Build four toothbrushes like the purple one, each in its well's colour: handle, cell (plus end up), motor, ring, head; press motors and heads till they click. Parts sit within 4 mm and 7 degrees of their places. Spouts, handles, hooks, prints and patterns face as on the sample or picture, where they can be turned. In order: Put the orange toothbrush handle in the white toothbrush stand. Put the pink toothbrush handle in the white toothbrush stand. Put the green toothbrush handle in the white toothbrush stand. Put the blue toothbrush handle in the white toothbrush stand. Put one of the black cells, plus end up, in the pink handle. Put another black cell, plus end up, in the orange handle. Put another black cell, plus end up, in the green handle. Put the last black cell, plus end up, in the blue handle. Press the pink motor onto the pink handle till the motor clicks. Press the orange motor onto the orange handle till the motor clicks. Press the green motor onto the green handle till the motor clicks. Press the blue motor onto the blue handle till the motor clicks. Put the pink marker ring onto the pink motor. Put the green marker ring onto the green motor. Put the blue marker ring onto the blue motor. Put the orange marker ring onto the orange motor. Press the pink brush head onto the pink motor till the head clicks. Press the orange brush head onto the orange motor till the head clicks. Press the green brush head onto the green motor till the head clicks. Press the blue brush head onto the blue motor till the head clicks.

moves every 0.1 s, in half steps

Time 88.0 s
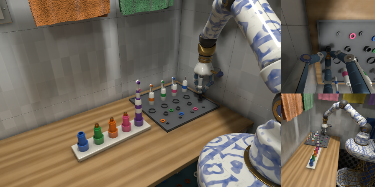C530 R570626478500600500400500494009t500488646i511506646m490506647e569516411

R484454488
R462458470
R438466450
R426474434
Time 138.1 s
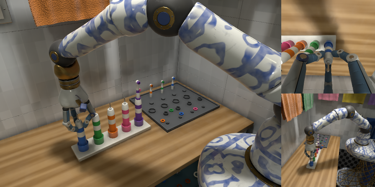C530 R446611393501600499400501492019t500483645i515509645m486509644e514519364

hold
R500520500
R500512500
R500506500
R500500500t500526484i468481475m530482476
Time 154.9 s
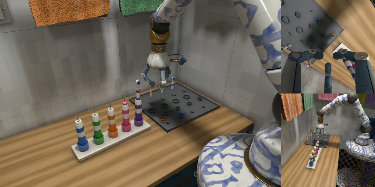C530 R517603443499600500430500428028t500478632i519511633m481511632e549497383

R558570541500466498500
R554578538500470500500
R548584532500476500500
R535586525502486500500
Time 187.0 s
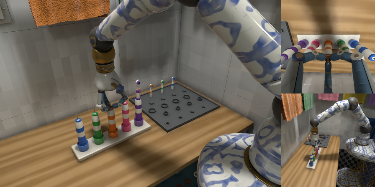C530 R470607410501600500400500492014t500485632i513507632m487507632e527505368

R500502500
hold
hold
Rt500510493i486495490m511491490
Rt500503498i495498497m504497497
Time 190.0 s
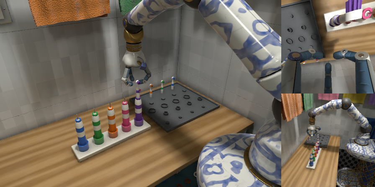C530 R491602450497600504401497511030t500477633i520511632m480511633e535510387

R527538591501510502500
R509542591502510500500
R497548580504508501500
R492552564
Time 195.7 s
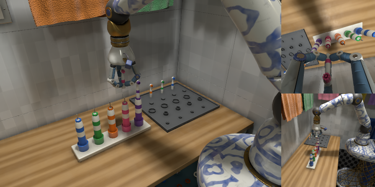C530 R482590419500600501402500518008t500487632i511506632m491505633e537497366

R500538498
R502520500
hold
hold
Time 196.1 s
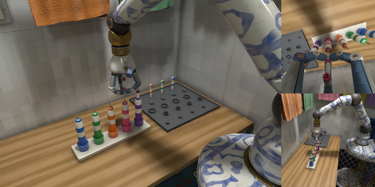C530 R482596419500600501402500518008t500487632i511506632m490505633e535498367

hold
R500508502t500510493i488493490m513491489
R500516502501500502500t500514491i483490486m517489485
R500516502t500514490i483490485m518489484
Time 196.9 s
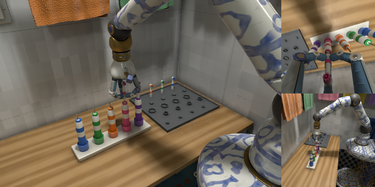C530 R482600419498600501402498518008t500488632i511506631m491505632e534500368

R500522498t500516488i480488481m521487480
R500520500t500518486i478487478m523486477
R502520500t500519485i477486477m524485476
R502526500
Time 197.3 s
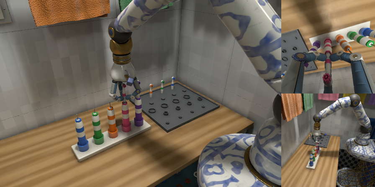C530 R482602419498600501402498518008t500488632i511506631m490506632e533500369

R500528500i477486478m525486475
R500526500
hold
hold
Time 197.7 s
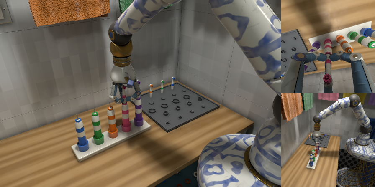C530 R482604419498600501402498518008t500488631i511506631m490506632e533501369

hold
R500512500
R500506500
R500502500
R502498500t500514490i481489484m520488482
Rt500505497i493496496m508495495
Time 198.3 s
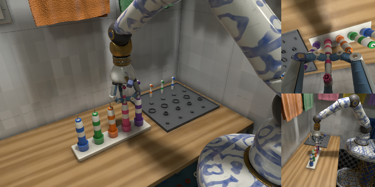C530 R482604419499600501402498518008t500488632i511506632m491505632e533501369

Rt500499500i500500499m501500500
Ri501501500m499501500
Rt500498500i502501500m498501500
Rt500498499i502501500m498501499
Rt500497499i502501499m497501499
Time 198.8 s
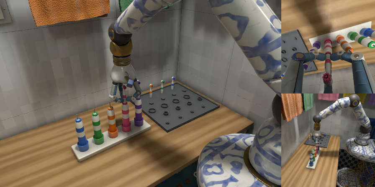C530 R482604419499600501402498518013t500485632i513507632m489507633e533501369

Ri502501500
R500496500t500498500m496502500
R500484500t500494501i506504501m493504501
R500466502t500494501
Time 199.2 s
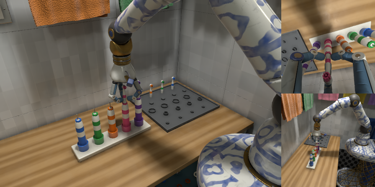C530 R482602419499600501402498518020t500482632i515509632m484509632e534500368

R500444500
R500426500
R497424503
R494434509
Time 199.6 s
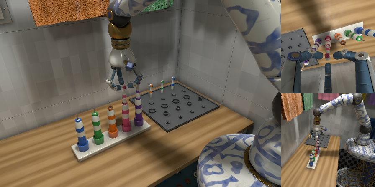C530 R482588419498600501402498518030t500477632i520512632m480511633e538496366

R487460530
R483484551
R497510571
R517526580502500500500
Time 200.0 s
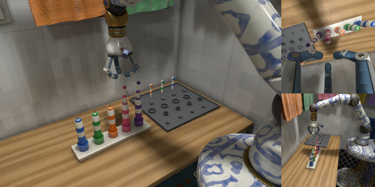C530 R480584429499600501402499518030t500477632i520512632m480511633e535500372

R542536580e494524540
R557542578504502501500
R567544572
R572542565
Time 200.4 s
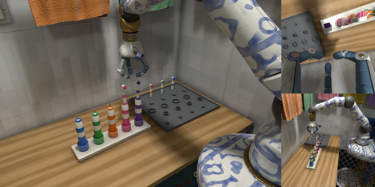C530 R491592447498600503402498519030t500477632i520512632m480511633e536505381

R575542562504500501500
R573544563
R563544571
R550544580502502500500
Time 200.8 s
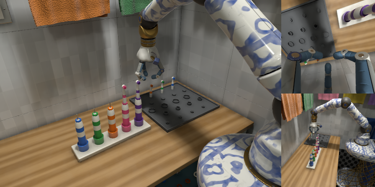C530 R506602461498600504402497519030t500477632i520512632m480511633e540509391

R532546586504502501500
R515548590
R500550582
R493552568
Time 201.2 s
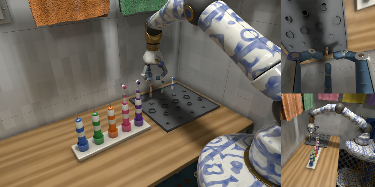C530 R510612480498600505402497520030t500477632i520512632m480511633e541525405

R491544545
R494534523
R496518509503500503500
hold
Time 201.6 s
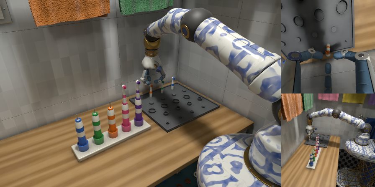C530 R509620487497600506402496520030t500477632i520512632m480511633e541536411

hold
hold
R500500500
R500508500
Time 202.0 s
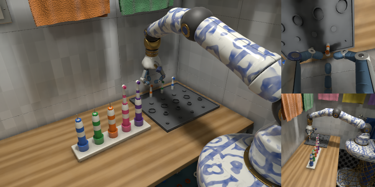C530 R509620487497600506402495520030t500477632i520512632m480511633e541535411

R500522500
R500534500
R500542498
R500546498
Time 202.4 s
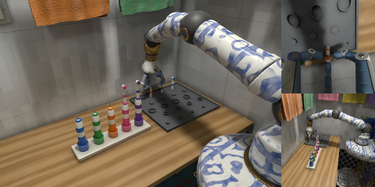C530 R509627487497600506402495520030t500477632i520512632m480511633e541539412

R500546500
R500544500
R500538500
R500528498
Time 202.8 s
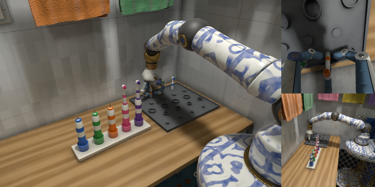C530 R509636487497600506402496520030t500477632i520512632m480511633e540544413

hold
hold
hold
Rt500506500i496497500m505497499
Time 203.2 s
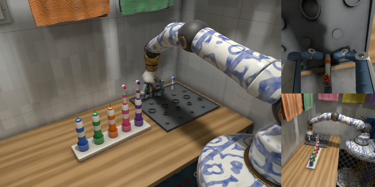C530 R509638487497600506402495520030t500477632i520512632m480511633e540545413

hold
Ri496498500
Rt500503500i496498500m504498500
Rt500503500i496498500m504498500
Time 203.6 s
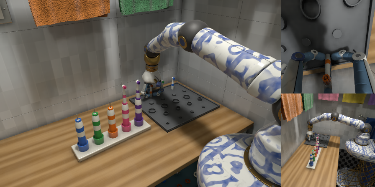C530 R509638487497600506402495520018t500483632i515509633m486508632e540545413

Rt500503500i496498500m504498500
Rt500504500i496498500m504498500
Rt500504500i496497500m502499500
Rt500499500i496497500m499500500
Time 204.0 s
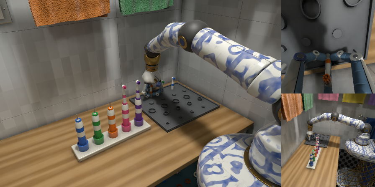C530 R509638487497600506402495520010t500487633i511506633m488507633e540545413

R500500500t500501499i498499499m503498499
Rt500505497i494497495m508496495
Rt500508495i492496493m511494493
R502494500
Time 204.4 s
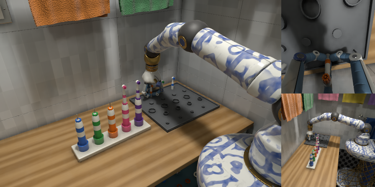C530 R509638487497600506402495520008t500487632i510506632m490506632e540545413

R500484500t500506496m508495494
R500470498e493484494
R500454498
R502440482
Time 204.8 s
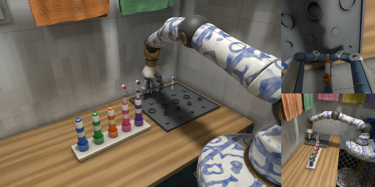C530 R509630486496600506402495520008t500487632i510506632m490506632e540541412

R505430456499500498500
R505428431i492495494m509495494
R498434415t500507496i491494493m510494493
R487442410t500508495i490494492m511493492
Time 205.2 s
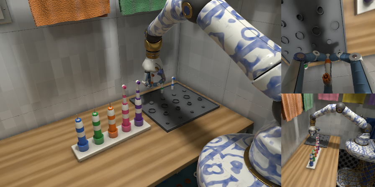C530 R509616471497600507402496520008t500487632i510506632m490506632e539520401

R471446410496500499500i489494491m511493491
R453450416495498497500
R436452426
R426452432496500499500
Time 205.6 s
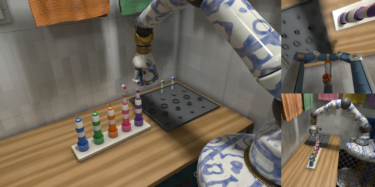C530 R498605453498600505402497519008t500487632i510506632m490506632e537509388

R423452438496500499500t500507495i491495493m509494493
R420450439t500506496i492495494m508495494
R423452438496500499500e472498462
R426452434496498499500i493496495
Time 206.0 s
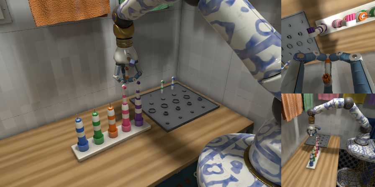C530 R482594439499600502402499519008t500487632i510506632m490506632e532507379

R428452431i492495494m509494494
R436454425498500500500i493496495m508495495
R446456419496500499500
R464470419
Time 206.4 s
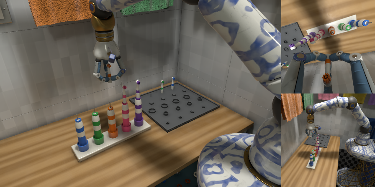C530 R469584422500600501402500518008t500487632i510506632m490506632e529505371

R488490425
R507516440498500500500
R514542460
R512554478
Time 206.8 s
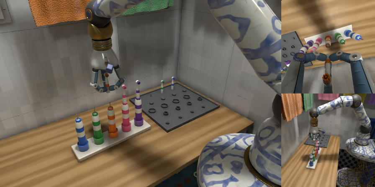C530 R470590411500600500402500518008t500487632i510506632m490506632e530501364

R506548491i492495494m508494494
R502532499i493495494
hold
Rm508495494
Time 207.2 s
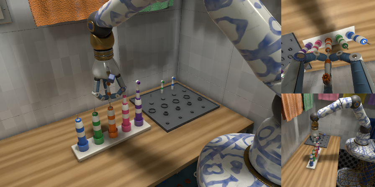C530 R470596410500600500402500518008t500487632i510506632m489506632e529502364

hold
hold
R500508500502500500500t500509494i488493491m512492490
R498516500503500503500t500513491i484490486m517490486
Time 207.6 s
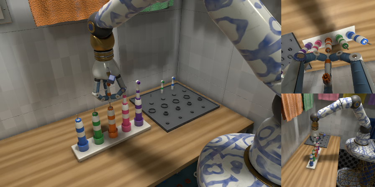C530 R470597410500600501402500518008t500487632i510506632m490506632e529502364

R498518500m517490485
R500516500
R502518500
R502520500
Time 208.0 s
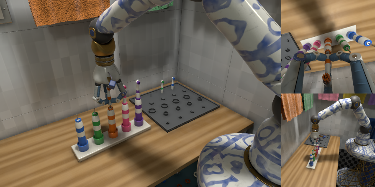C530 R470600410499600501402499518008t500488632i510506632m490506632e528502364

R500520500t500514490i482490484m518489484
R500520500t500516488i480488481m520488481
R500516500t500517487i478487479m522486479
R502520499t500518486i477486478m523486477
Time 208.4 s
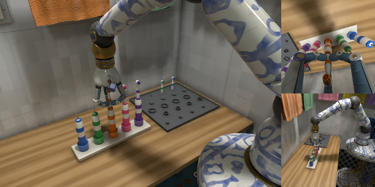C530 R470602410498600502402498518008t500488631i510506631m489506632e528503365

R500526500
R500526500i477487477
hold
hold
R500518500
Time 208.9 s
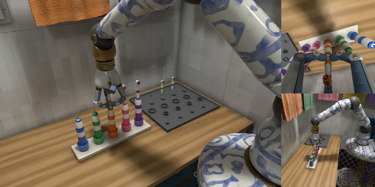C530 R470604410498600502402498518008t500488631i510506631m489506631e527504365

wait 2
R500514500
R500508500
R500504500
R500500500t500514490i482489484m519489484
R500498500t500505497i493496496m507496496
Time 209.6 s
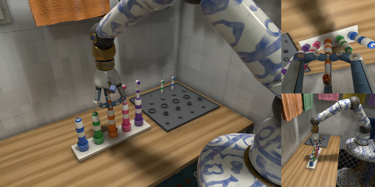C530 R470604410499600501402499518008t500488632i510506632m490506632e527504365

Rt500499500i500500499m501500500
Rt500499500i501501500m499501500
Rt500498499i502501499m498501499
Rt500498499m498501499
Rt500497499i502501499
Rt500498500i501501500m499501500
R500498500t500498501i503502501m497502501
